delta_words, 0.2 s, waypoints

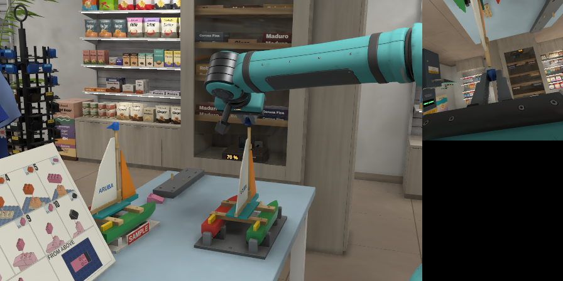R 96 199 1173, 28 54 79, -94 0 33, 15. Base. Camera 1258, 0 21 98, 100 -1 0

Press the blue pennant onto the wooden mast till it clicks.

R right 1 down 5 tipaway 0 close 15 B500500500
